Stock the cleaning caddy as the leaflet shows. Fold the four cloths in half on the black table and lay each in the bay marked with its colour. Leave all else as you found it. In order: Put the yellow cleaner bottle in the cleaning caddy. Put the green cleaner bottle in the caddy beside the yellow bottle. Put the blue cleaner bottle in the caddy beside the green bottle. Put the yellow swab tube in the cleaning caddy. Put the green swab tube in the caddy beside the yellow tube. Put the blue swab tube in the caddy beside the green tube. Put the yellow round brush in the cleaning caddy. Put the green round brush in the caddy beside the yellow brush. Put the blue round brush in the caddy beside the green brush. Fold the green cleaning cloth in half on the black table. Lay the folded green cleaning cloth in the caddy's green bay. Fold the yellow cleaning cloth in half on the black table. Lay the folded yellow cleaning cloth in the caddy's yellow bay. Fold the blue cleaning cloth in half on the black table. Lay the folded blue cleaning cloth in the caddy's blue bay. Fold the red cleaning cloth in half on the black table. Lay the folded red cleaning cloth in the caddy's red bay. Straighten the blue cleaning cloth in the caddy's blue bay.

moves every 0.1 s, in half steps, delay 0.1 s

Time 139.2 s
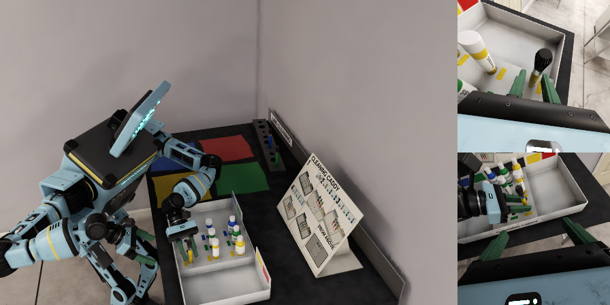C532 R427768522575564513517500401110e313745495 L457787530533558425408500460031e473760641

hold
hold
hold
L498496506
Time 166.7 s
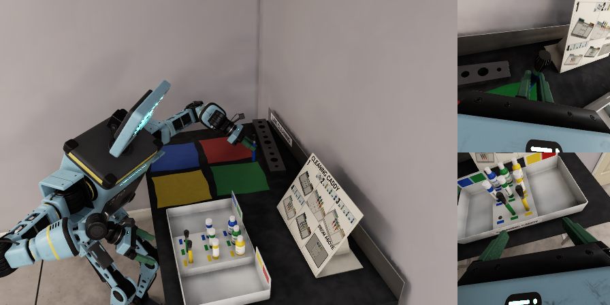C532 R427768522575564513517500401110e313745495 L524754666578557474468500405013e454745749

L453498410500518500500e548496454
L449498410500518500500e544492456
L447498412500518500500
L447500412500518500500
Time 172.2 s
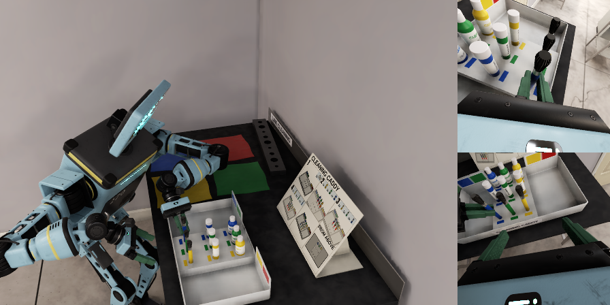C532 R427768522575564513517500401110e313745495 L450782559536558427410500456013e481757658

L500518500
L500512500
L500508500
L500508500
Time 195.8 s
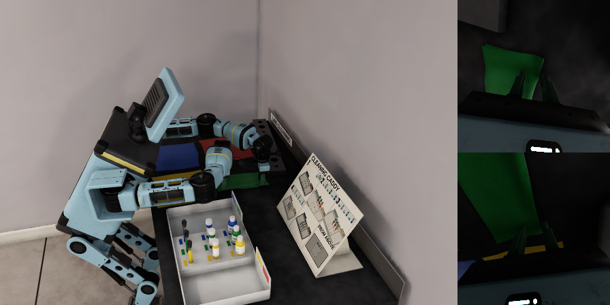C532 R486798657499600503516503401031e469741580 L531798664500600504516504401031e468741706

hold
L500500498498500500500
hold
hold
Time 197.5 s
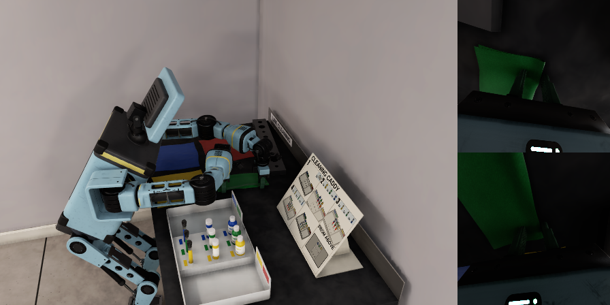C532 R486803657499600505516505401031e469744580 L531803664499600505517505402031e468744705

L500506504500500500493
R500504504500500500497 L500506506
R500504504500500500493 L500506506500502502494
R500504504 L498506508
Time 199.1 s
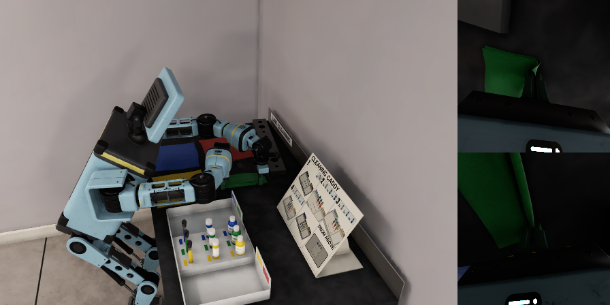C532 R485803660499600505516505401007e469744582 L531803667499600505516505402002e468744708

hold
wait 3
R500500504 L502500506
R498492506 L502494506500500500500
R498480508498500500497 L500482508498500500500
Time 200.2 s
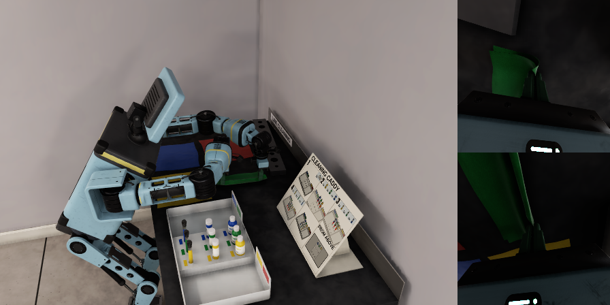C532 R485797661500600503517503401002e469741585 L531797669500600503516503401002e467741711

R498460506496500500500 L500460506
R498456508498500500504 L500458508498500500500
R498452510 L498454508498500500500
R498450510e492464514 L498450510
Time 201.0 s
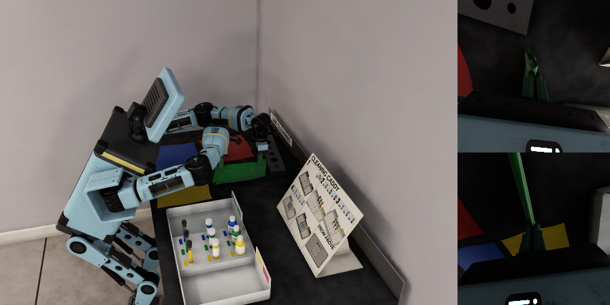C532 R484776665500600500517500401002e466729590 L530775672500600500517500401002e465731714

R476460476496500500500 L478460480496498498500
R468464464496500500500 L470462466496498500500
R462466456494498500500 L462466458496498500500e492478506
R460468450494496500500 L460468454494498498500e492476508
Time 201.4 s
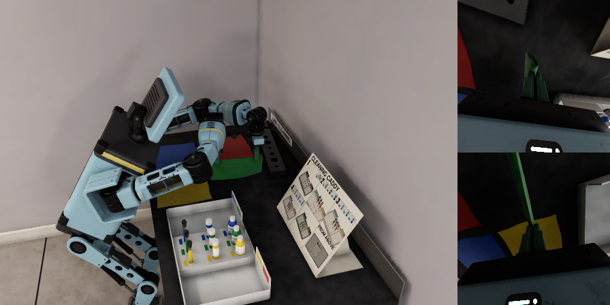C532 R479767659501600498517498402002e465723587 L524767667500600498518498402002e464726715

R458468450494498502500 L460470454
R458468452494498502500e486460458 L460470454494498500500
R458468450494498500500e482454458 L458468452494498500500
R458468450494498500500e484466458 L458468452494498498500
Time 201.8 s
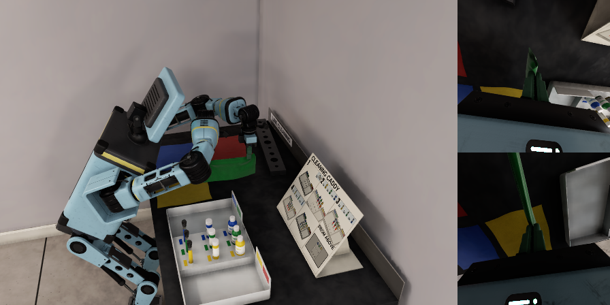C532 R470760648501600494519493402002e463717577 L515760657501600494519494402002e463722716

R460468452494498500500e486474462 L460468452494498498500
R460468452494498500500 L460470452494498500500
R460470452494498500500 L460468452494498500500
R462470454494498500500 L462470454494498498500
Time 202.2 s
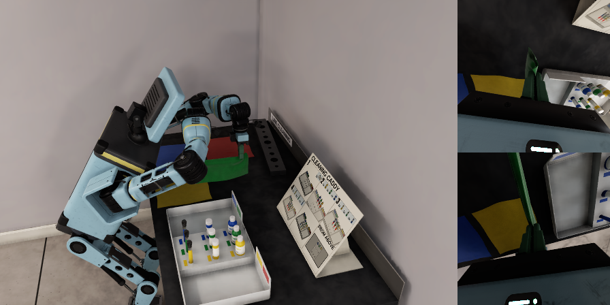C532 R461752637503599490521490403002e460710568 L506753647502599490520490403002e462718714

R464472458494498502500 L464472458496498498500
R472480468 L474480470496498500500
R484488478498500500500 L484488480
R494494490498500500500 L494496490
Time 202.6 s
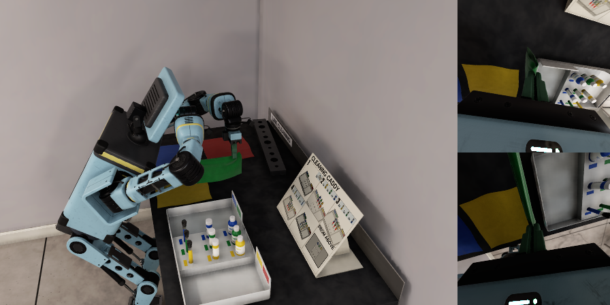C532 R454747629503599487522487403002e458707561 L499747639503599487522487403002e461714711

hold
R498500502 L500500500
hold
hold
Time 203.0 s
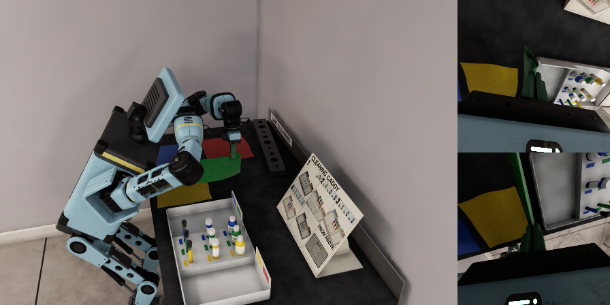C532 R454747628503599486522486403002e457706560 L499747638503599487522487403002e461714710

hold
hold
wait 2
B500499500
B499496500
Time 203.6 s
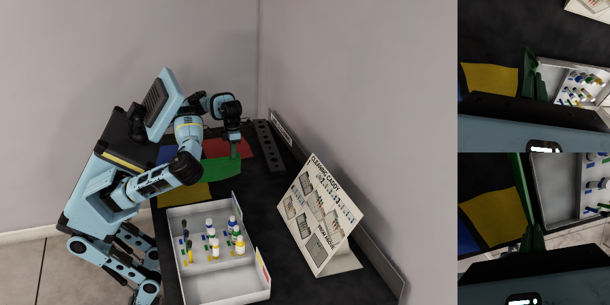C532 R454747628503599486522486403002e457706561 L499747638503599487522487403002e461714710

B498492501
B498486502
B497481502
B496477502
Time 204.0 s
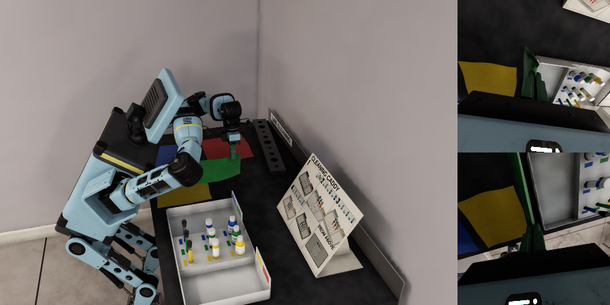C532 R453747626503599486522486403002e457706557 L498747636503599487522486403002e460714707

B495474503
B495471503
B494468504
B494465504
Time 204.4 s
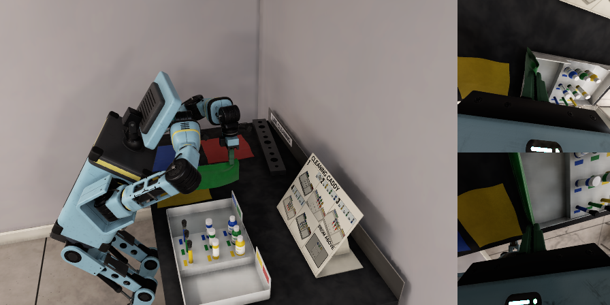C532 R452747615503599486523486404002e456706547 L496747625503599487523486404002e457714697

R500500498 B494464504
B494464504
B494464504
B494465504
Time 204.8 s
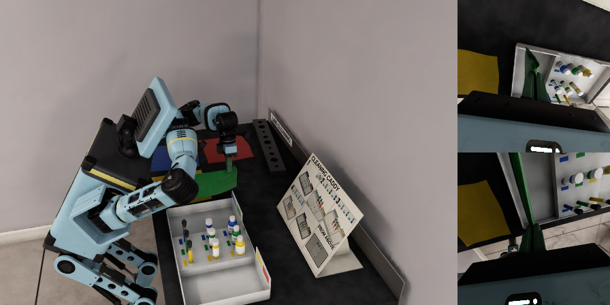C532 R450747600503599486524486404002e454706532 L494747611503599487524487404002e454714682

B494466504
B494468504
B495471503
B495475503
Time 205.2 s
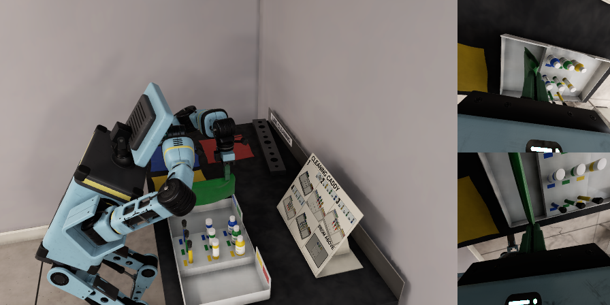C532 R447747586503599487525486404002e453706518 L492747597503599487525487404002e451714668

B496479502
B497483502
B498488501
B499492501
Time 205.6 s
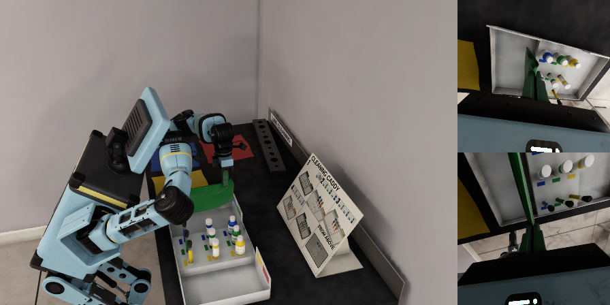C532 R446747576503599487526486404002e452706509 L490747588503599487526487404002e449714659

hold
hold
hold
hold
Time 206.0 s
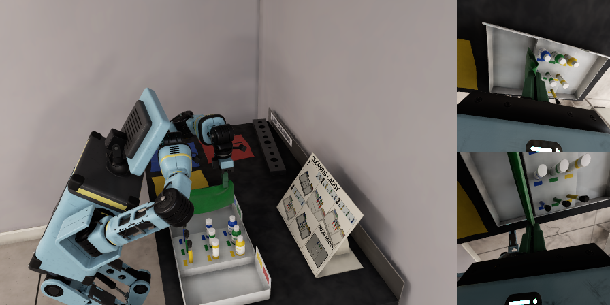C532 R446747575503599487526486404002e452706507 L490747586503599487526487404002e449714657

hold
hold
hold
hold
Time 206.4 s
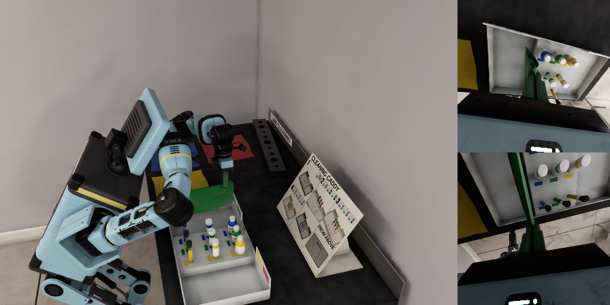C532 R446747575503599486526486404002e452706507 L490747586503599487526487404002e449714657

R500500500
hold
hold
hold
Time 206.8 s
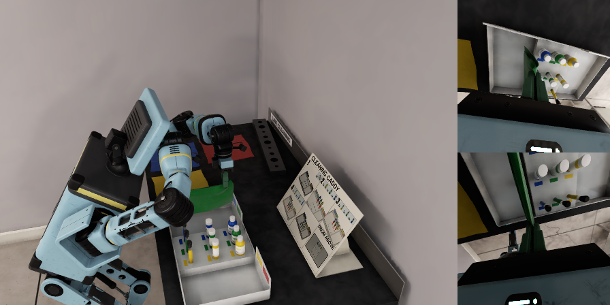C532 R446747575503599486526486404002e452706507 L490747586503599487526487404002e449714657

hold
hold
hold
hold
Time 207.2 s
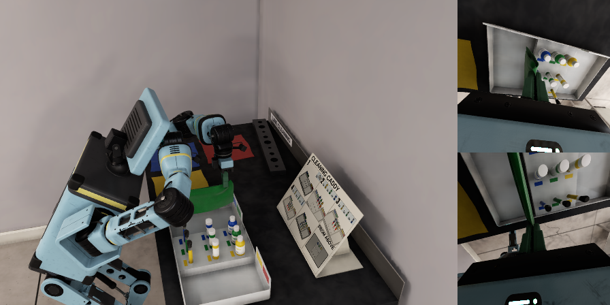C532 R446747575503599486526486404002e452706507 L490747586503599487526487404002e449714657

hold
hold
hold
R500512498 L500512498
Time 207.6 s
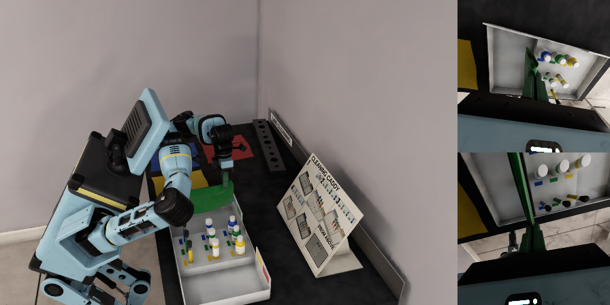C532 R446747575503599486526486404002e452706507 L490747586503599487526487404002e449714657

R498526496 L500526496
R500544494 L500544494498500500500
R500558494498500500500 L500558490
R500564492 L500564490498500498500
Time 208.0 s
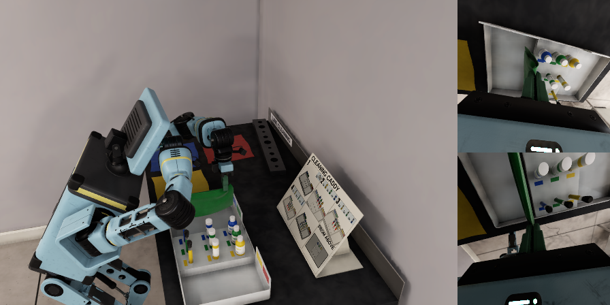C532 R446752574503599486526486404002e454709506 L490752586503599486526486404002e450717658

R500564492498500498500e510524494 L502562490498500498500
R498558492e508522498 L500556492496500500500
R498550496498500498500e508520500 L500550494496500498500
R500544500496502500500e508516508 L500544500496500498500
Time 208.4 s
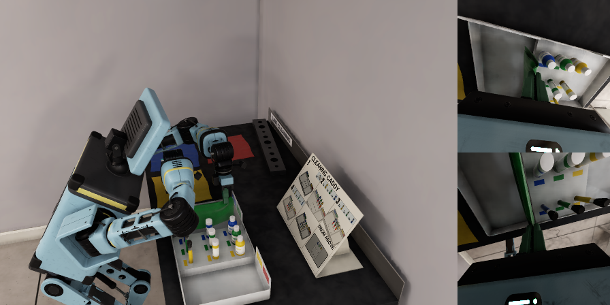C532 R446766572504599485526484405002e456715505 L490766583504599485526484405002e452724660

R498538506496500500500 L500540506
R496534516496500500500 L498534516496500498500
R494530524496500500500 L494530524496500498500
R492526532496500498500 L492524532496500500500
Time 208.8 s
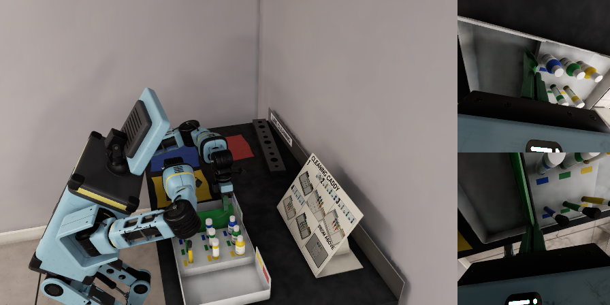C532 R445775574504598482525481405002e458719508 L490775585505598482525482405002e453729664

R490526534496500498500 L490524536496500500500
R490528536 L490528536
R490528538498500500500 L492528536498500498500
R490530538 L492530536e486510540
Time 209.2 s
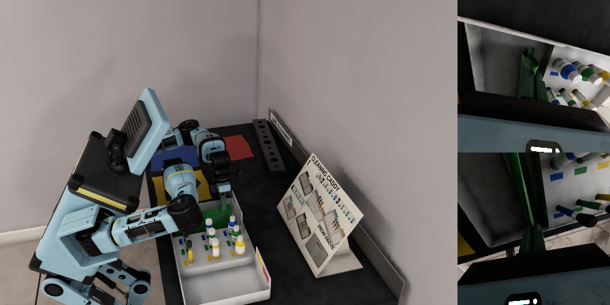C532 R443781581506598479525479406002e460721518 L487781592505598480525479405002e451733673

R490530536 L492532538498500500500
R490532534 L492532536
R492534532e498510542 L492532534
R492534530 L492534530
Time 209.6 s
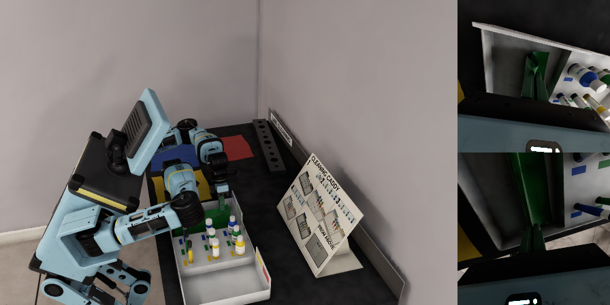C532 R441788589506598479525478406002e460725528 L485788600506597478525477406002e447736682

R492532528500500500500 L494532526
R494530524 L496530524
R494526520 L496528520
R496524514 L496524516
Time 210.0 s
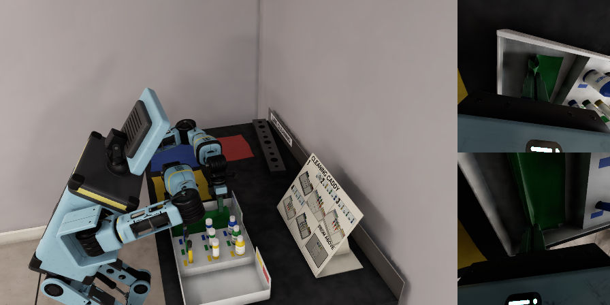C532 R440795595506597478525478406002e460728535 L484794606506597478525478406002e445740687

R496520512 L498520512
R498514508 L498516508
R498510504 L498510504
L500504502
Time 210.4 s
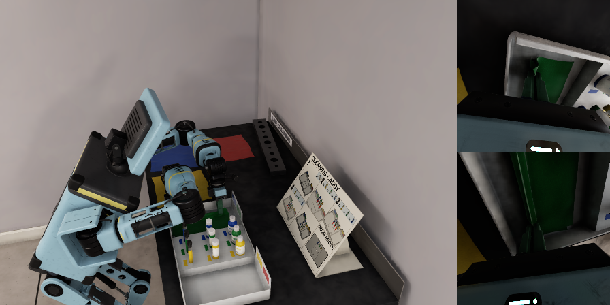C532 R439799598506597478525478406002e460731538 L483799609505597478525477406002e444742690

hold
R500500500
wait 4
L502498500
hold
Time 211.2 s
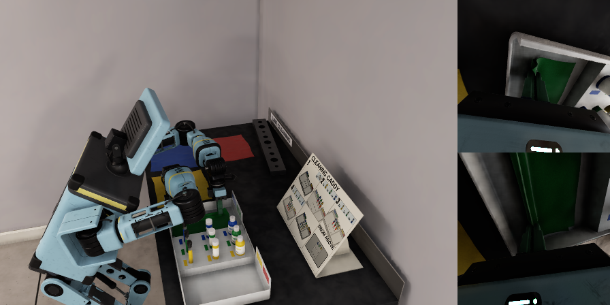C532 R439800598506598479525478406002e460731538 L483800609505597478525478406002e443743690

hold
hold
R500500500500500500526 L500500500500498500526
hold
hold
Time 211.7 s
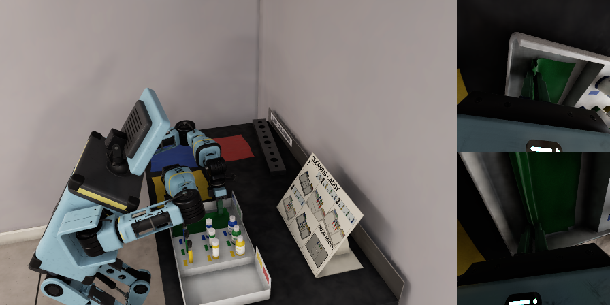C532 R439800598506598479525478406014e460731538 L483799609506597478526478406013e443742690

hold
hold
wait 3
R500498502 L500498502
R498494502 L498494504502500500500
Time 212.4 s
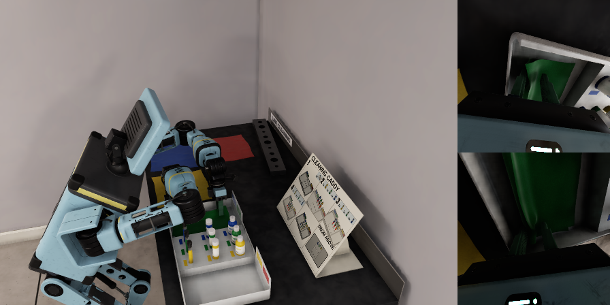C532 R439800598506598479525478406028e460731538 L483799609506597478526477406028e443742690

R498488504502498500500 L498488504504502500500
R498482504 L498482504504502500500
R500476506506500502500 L498476504506500502500
R500470506510500502500 L498470506508500502500
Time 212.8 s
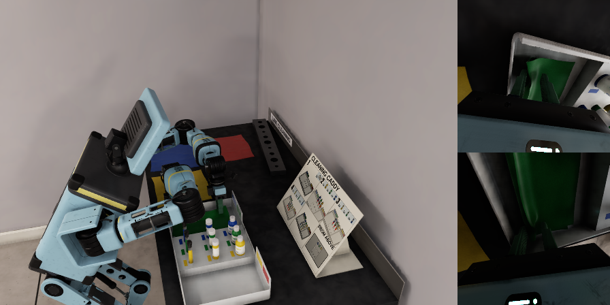C532 R438798599506598479526479406028e460730538 L483797610506598480525480405028e443741690

R498466504510500502500 L498466504510500502500
R498466504510500504500 L498466504510500504500
R498472504508500504500 L498472504508500504500
R500480504506500502500 L500482504506500502500
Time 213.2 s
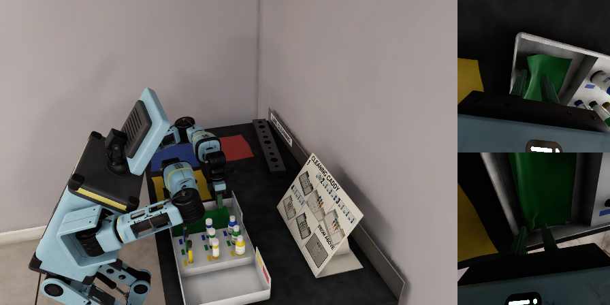C532 R438790600504599487526486404028e460728535 L482790611504599487525487404028e444736687

L500490502504500500500
L500498500
R500500500
hold
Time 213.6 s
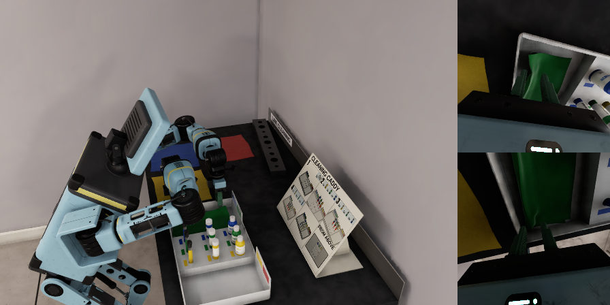C532 R438788601503599490526489404028e460727533 L482787612503599490525490404028e445734686

R500498500500500500503 L500498500500500500503
R500492500502500500500 L500492502
R500482502504500500506 L502482504504500500506e500484494
R502466502506500502500 L504466506506498502500e502472486
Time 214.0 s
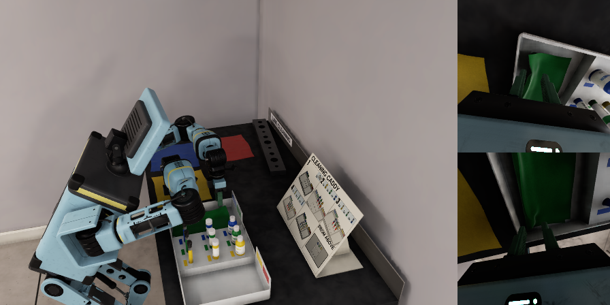C532 R438787601503599490526490404031e460727533 L482787612503599490525490404031e445734686

R502452502508500502506 L504452506508498504506
R502448504510500502500 L506448506508500502500
R502452504510500502503 L504452506508500502503
R504462502508500502500 L504462506508500502500
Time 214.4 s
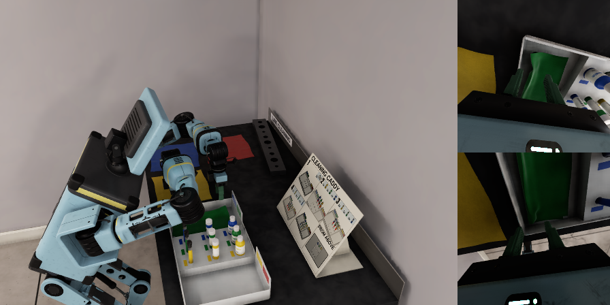C532 R438778601501600496526496404043e460723530 L483778613501600496526496404043e445728683

R502476502504500502500 L502476504506500502500
R500490500
hold
hold
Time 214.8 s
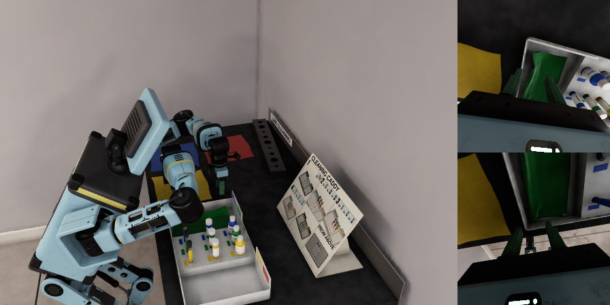C532 R439772602500600500526500404046e459722528 L484772614500600500526500404046e445725681

L500500500
hold
B499503500
B497508500
B494513500
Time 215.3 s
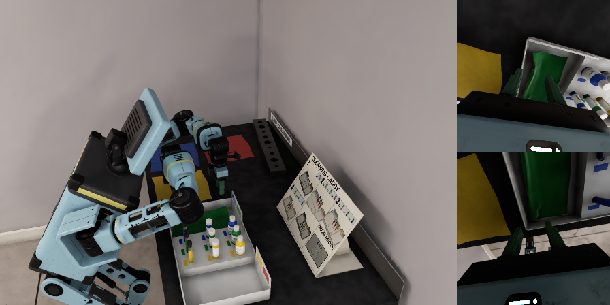C532 R439772602500600500526500404046e459722528 L484772614500600500526500404046e445725681

R498498504 B491518500
Re498494500 B489522499
B488526499
B486530500
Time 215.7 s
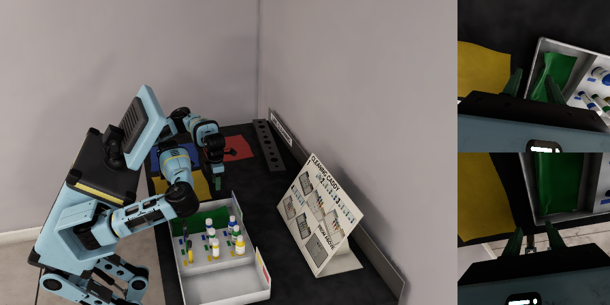C532 R434772610500600500526500403046e455721535 L479772623500600500526500404046e441725689

B485532500
B484534499
B484536499
B483536499
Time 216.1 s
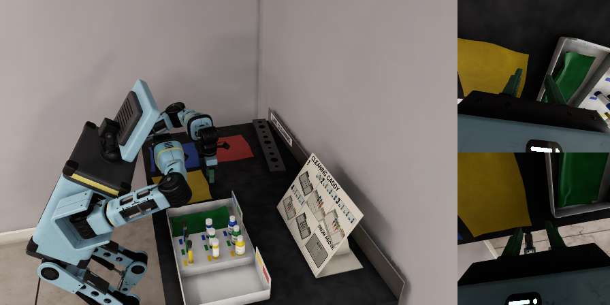C532 R428772623500600500526500403046e448721549 L473772635500600500526500403046e434725702

B483535500
B484534500
B485533499
B486530499
